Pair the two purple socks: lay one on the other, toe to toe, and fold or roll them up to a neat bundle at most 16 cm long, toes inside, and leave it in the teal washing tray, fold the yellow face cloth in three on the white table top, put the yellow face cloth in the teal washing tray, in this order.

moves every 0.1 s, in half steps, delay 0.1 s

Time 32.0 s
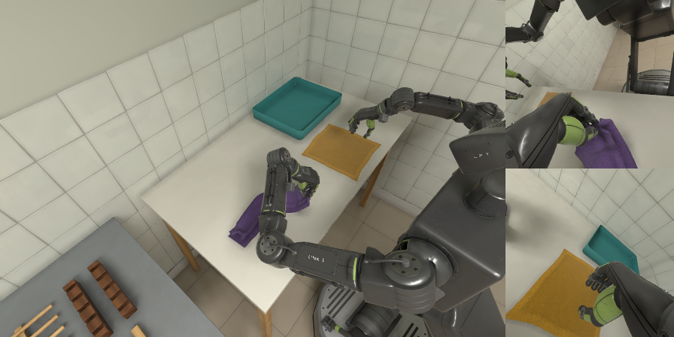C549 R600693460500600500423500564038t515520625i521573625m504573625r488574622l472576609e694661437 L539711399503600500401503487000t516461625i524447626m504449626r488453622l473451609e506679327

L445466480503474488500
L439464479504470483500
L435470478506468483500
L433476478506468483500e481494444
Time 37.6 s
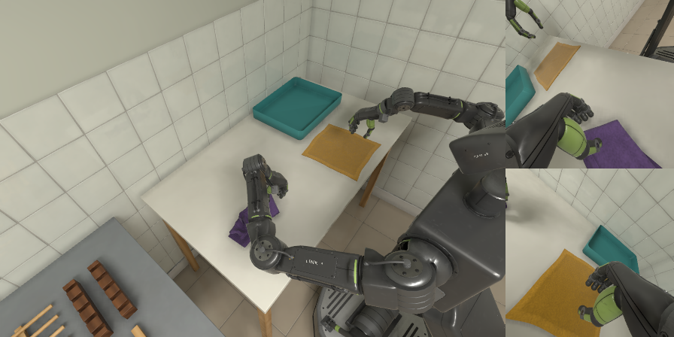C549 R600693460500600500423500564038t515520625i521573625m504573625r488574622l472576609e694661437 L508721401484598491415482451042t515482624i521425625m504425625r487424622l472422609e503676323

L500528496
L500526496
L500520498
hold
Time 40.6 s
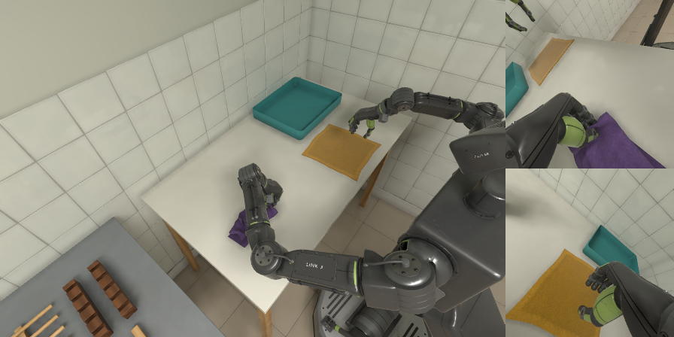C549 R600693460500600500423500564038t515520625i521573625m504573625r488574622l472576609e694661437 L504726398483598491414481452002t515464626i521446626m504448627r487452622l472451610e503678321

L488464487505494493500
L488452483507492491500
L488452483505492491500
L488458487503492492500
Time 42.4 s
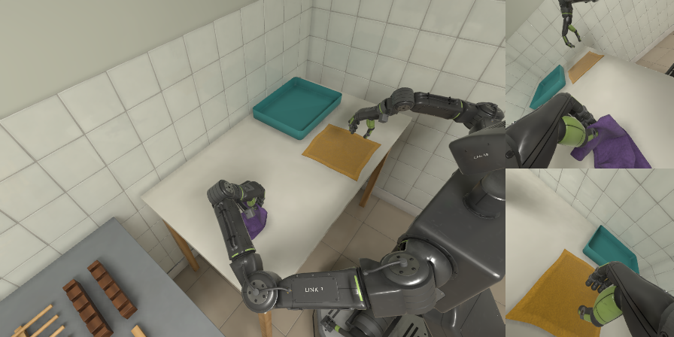C549 R600693460500600500423500564038t515520625i521573625m504573625r488574622l472576609e694661437 L490707383511599512432516428002t515463625i520445626m504448627r487452622l472451610e498676296

L458502449520478482500
L458510451522478483500e510510434
L458516451522476485500
L460524452521478487500
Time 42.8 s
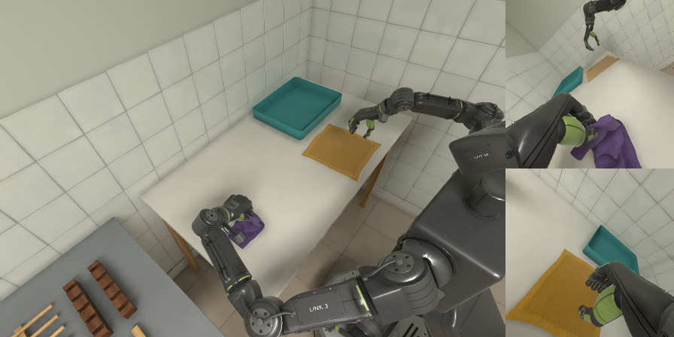C549 R600693460500600500423500564038t515520625i521573625m504573625r488574622l472576609e694661437 L483708374519594527446533423002t515463625i520445626m504448627r487452622l472451610e499678286

L465532456519480488500
L474534465515484490500
L481530474509490495500
L490516487506496497500
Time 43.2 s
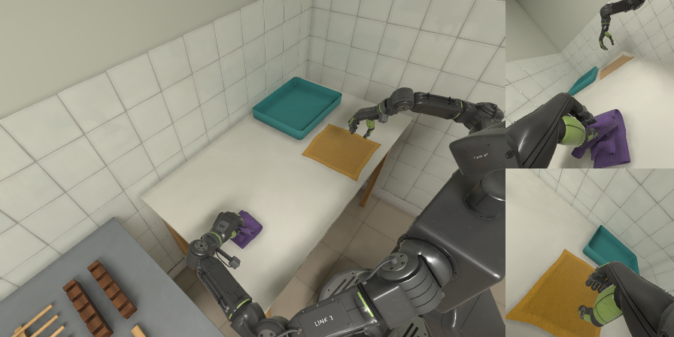C549 R600693460500600500423500564038t515520625i521573625m504573625r488574622l472576609e694661437 L476715366521589541459546421002t514463625i520445626m504447627r487452622l472451610e503681276

L500504496
hold
hold
hold
hold
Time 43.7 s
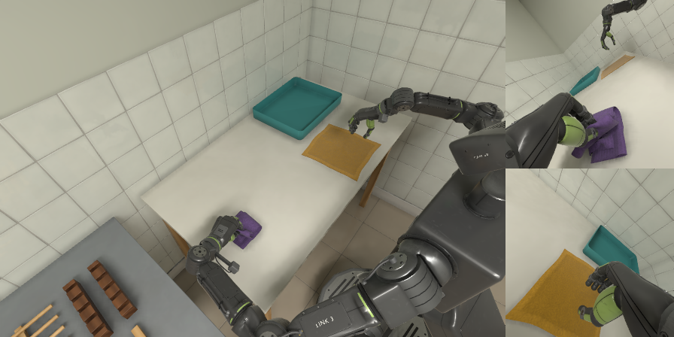C549 R600693460500600500423500564038t515520625i521573625m504573625r488574622l472576609e694661437 L475716365522588543461548422002t514463625i520445626m504447627r487452622l472451610e504683275

hold
L500496496t503477491i500512495m500508496r500498500l499498500
L497496492t501493496i501500498m500496498r500492500l498490501
L497494490t501511499i501486499m500486499r500478500l498477501
L497494490t500518499i500482499m501484499r500475501l500477500
L497490488496500502500t500520500i500482499m501486498r501483500l502485499
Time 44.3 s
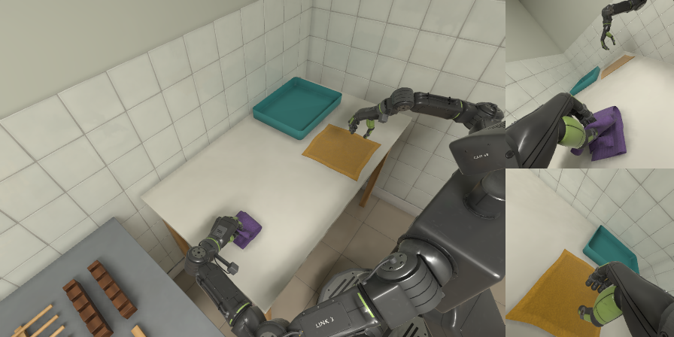C549 R600693460500600500423500564038t515520625i521573625m504573625r488574622l472576609e694661437 L474716364522588543461548422007t515464624i521441626m504441626r487443622l470441611e504682274

L494486485493498505500t500511500i500491500m500490499r501492499l502493499
L492474481487496508500t500503500i500498500l501496499
L491468479479494509500t500503500i500498500m500494500r500496499l501494499
L496474486477486509500t500514500i500486500m500484500r500486500l500484499
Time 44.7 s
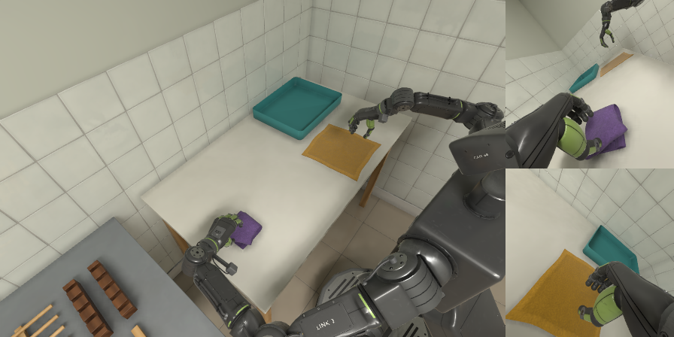C549 R600693460500600500423500564038t515520625i521573625m504573625r488574622l472576609e694661437 L472712361517591536460540418041t515482624i521425625m504426625r488425622l472424609e502677271

L504484498477478509500t500526500i500474500m500478501r500478500l500476495
L509490507479472509500t501523500i500476500m500476501r500474500l500479493
L511492509481470506500t500517498m500482500r500481499l500489495
L511494509484468504500i500494498m500490499l500495497
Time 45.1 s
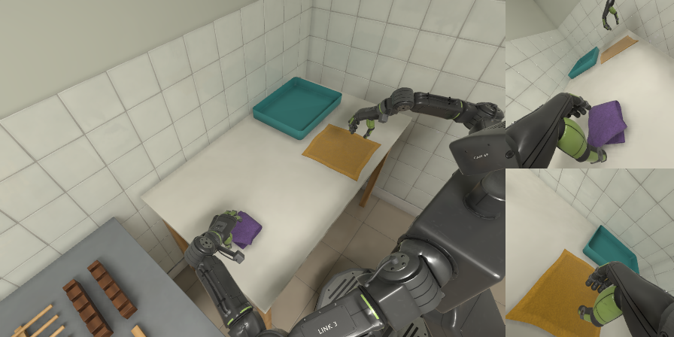C549 R600693460500600500423500564038t515520625i521573625m504573625r488574622l472576609e694661437 L472710360507597522474523406093t515507624i521398625m504400626r488399622l472399604e502672266

L509494509488468503500t500504499i500497499
L509494511490466503500r500499500e499478490
L509494511492466501500
L509494511494464499500
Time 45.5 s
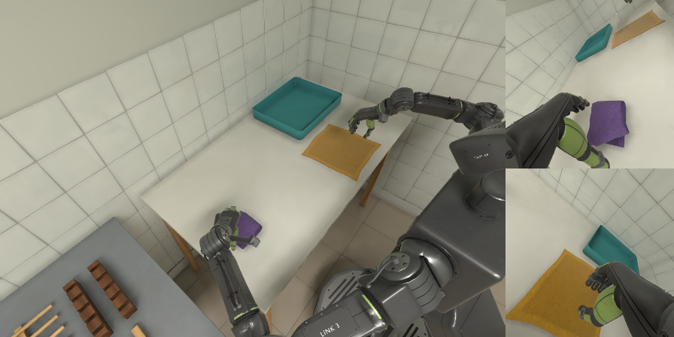C549 R600693460500600500423500564038t515520625i521573625m504573625r488574622l472576609e693661437 L473709362501599515494515401096t515512623i521394624m504394625r488393621l473398604e502668264

L509494509494464499500
L509494509496464500500
L509494509496464500500
L509494509496464498500
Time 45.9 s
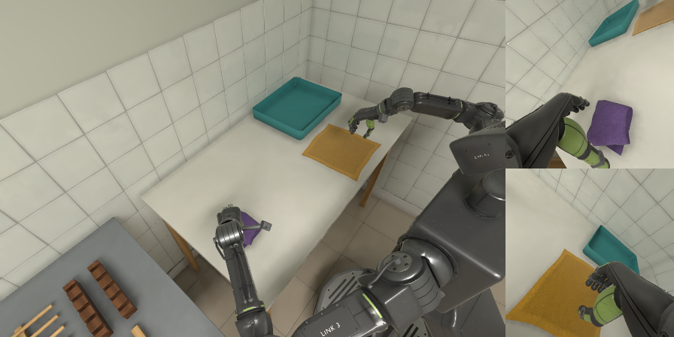C549 R600693460500600500423500564038t515520625i521573625m504573625r488574622l472576609e693661437 L475708364497599510523510403096t515512623i521394624m504394625r488393621l473398604e502667264

L509494509496464498500
L509494509498466498500
L509494509498464498500
L509494509496464498500
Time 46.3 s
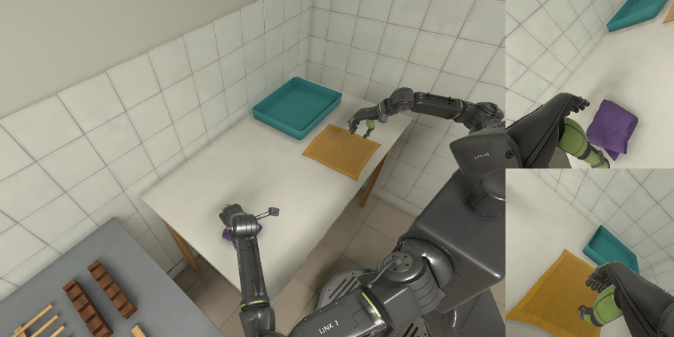C549 R600693460500600500423500564038t515520625i521573625m504573625r488574622l472576609e693661437 L477708366496600506547507412096t515512623i521394624m504394625r488393621l473398604e501668267

L507494509496464497500
L507494511496464497500
L509494509496466497500
L507494507498468498500
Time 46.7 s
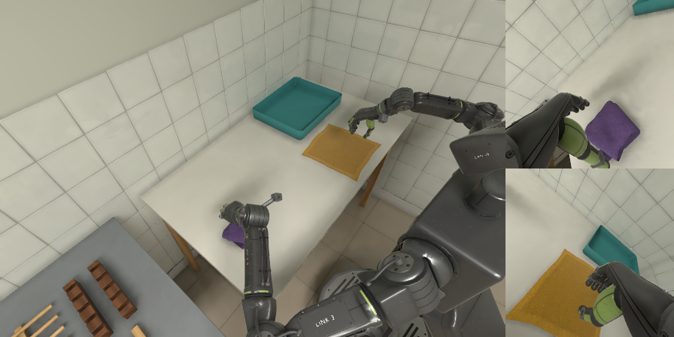C549 R600693460500600500423500564038t515520625i521573625m504573625r488574622l472576609e694661437 L478707368497600503567504426096t515512623i521394624m504394625r488393621l473398604e500671272

L507496505498474498500
L504498503498484498500
hold
hold
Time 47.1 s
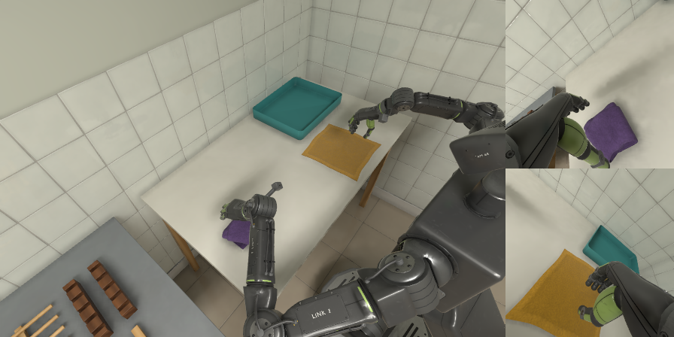C549 R600693460500600500423500564038t515520625i521573625m504573625r488574622l472576609e694661437 L479706370498600501580502439096t515512623i521394624m504394625r488393621l473398604e499674279

hold
L498520500
L494544503
L494556503e504512498
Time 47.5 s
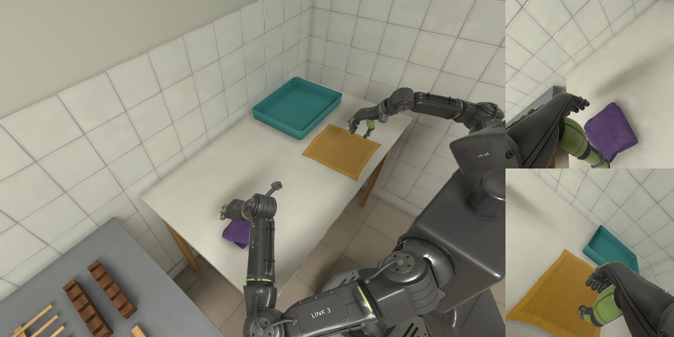C549 R600693460500600500423500564038t515520625i521573625m504573625r488574622l472576609e694661437 L479708370499600501580502440096t515512623i521394624m504394625r488393621l473398604e499674279

L494554501
L496548498
L502546500
L502544500
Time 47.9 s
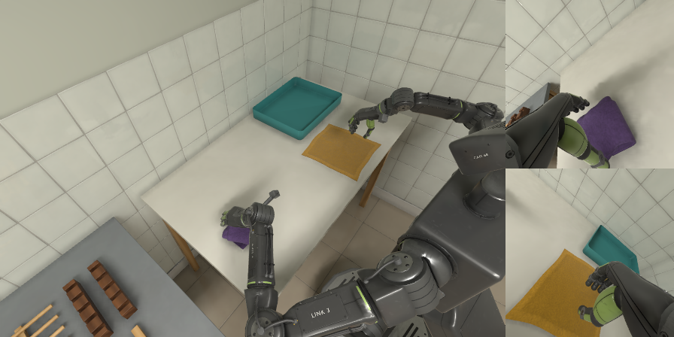C549 R600693460500600500423500564038t515520625i521573625m504573625r488574622l472576609e694662437 L477720370499600501580501440096t515512623i521394624m504394625r488393621l473398604e500677278

L500538498
L502522498
L502506498
hold
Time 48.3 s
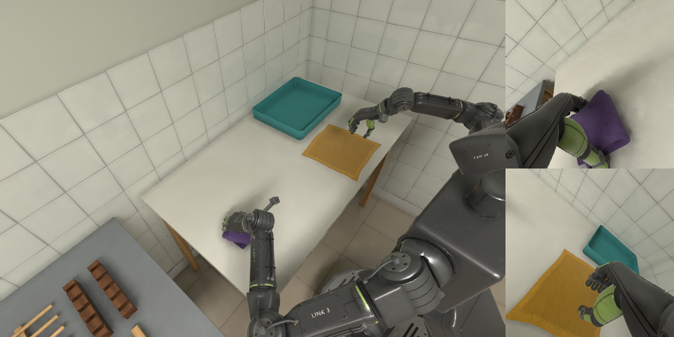C549 R600693460500600500423500564038t515520625i521573625m504573625r488574622l472576609e694661437 L477728370498600501580502440096t515512623i521394624m504394625r488393621l473398604e502680278

Lt500495501i500508501m500506500r500507500l500506503
Lt500488501i500515501m500512500r500513500l500511505
Lt500487501i500514501m500513500r500512500l500511505
Lt500487500i500512500m500513500r500512500l500512502
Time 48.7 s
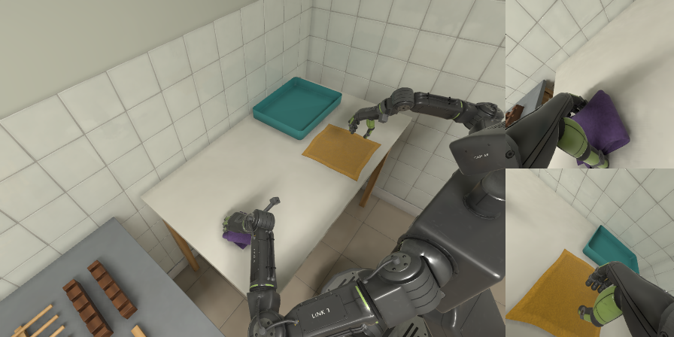C549 R600693460500600500423500564038t515520625i521573625m504573625r488574622l472576609e693662437 L478728370498600501580502440086t515504624i521406625m504401625r488403621l473407608e502680278

Lt500487500i500512500m500513500r500512500l500512501
Lt500486500i500511500m500512500r500512500l500511500
Lt500486500i500512500m500512500r500512500l500503500
Lt500488500i500505500m500511500r500510500l500503500
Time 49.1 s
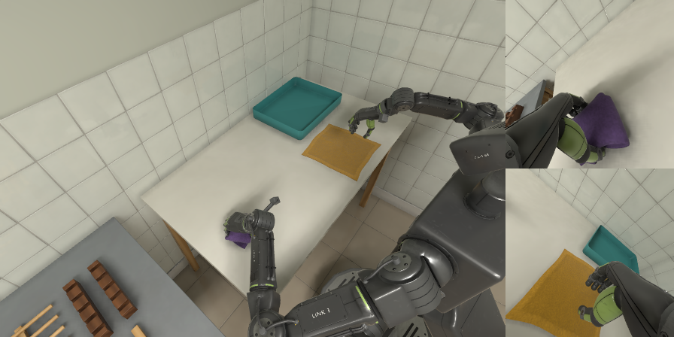C549 R600693460500600500423500564038t515520625i521573625m504573625r488574622l472576609e693662437 L478727370499600501580501440058t515491624i521419626m504417625r488417621l473422610e502680278

Lt500490500i500505500m500505500r500505500
Lt500496500i500503500m500504500r500504500
Lt500496500
Lt500496500
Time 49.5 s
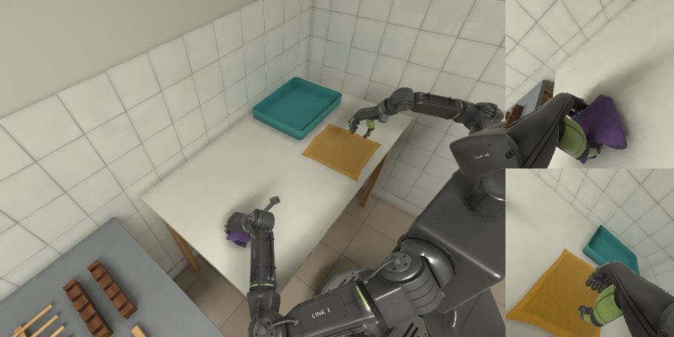C549 R600693460500600500423500564038t515520625i521573625m504573625r488574622l472576609e693662437 L478727370499600500580501440044t515484624i521425626m504425625r488425622l473423610e502680278

Lt500493499i500504499r500505500l500506500
Lt501486498i500508499m500503500r500505500
Lt501482497i500510498m500505499r500505500l500505500
Lm500505499r500504500l500503500
Lt500495499i500505499r500504500l500504500
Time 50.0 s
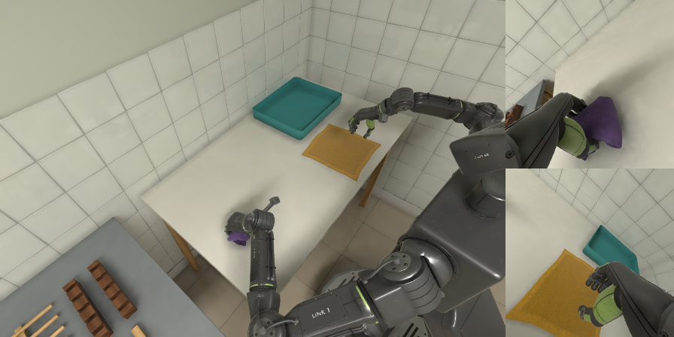C549 R600693460500600500423500564038t515520625i521573625m504573625r488574622l472576609e693662437 L478728370499600501580501440028t516473623i521432625m504429625r488431622l473429610e502680278

Lt500501500i500502500m500502500r500505500l500505500
Lt500503501i500501501
Lt500503501
Lt500503501l500501500
